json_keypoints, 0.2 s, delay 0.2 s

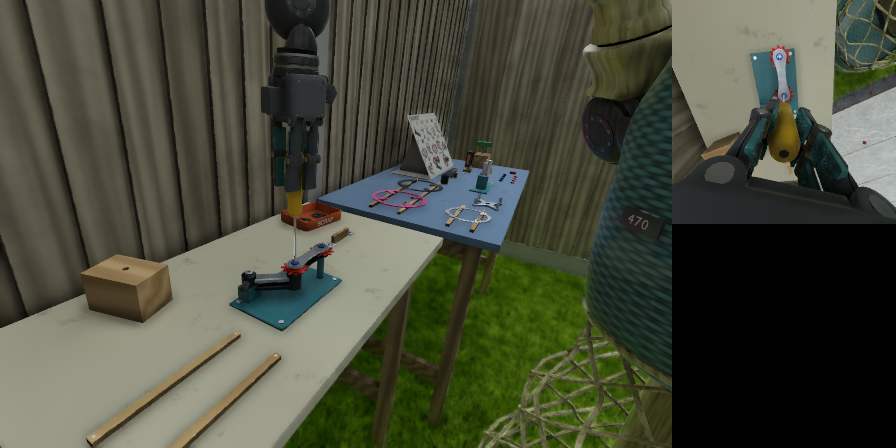R 665 -113 233, 0 0 -100, -58 82 0, 24. Camera 609 415 369, -2 -93 -38, -100 0 6
{"arm": {"points": [664.8, -113.5, 352.8, 677.8, -131.3, 232.7, 652.1, -95.0, 232.8]}}

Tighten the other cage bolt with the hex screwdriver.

{"arm": {"points": [665.9, -112.7, 358.5, 672.1, -120.1, 238.4, 659.3, -104.6, 238.5]}}
